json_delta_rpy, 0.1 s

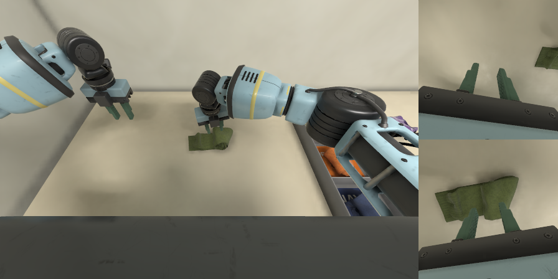R 556 -22 884, 12 -13 -98, 18 -97 15, 40. L 531 287 984, 1 0 -100, 1 -100 0, 36. Base. Head 0 54. Camera 164 0 1350, 59 0 -81, 0 -100 0

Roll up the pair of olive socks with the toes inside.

{"right": {"position": {"x": 0.6, "y": -4.2, "z": 2.5}, "rotation": {"roll": 3.0, "pitch": 0.8, "yaw": -1.3}}}
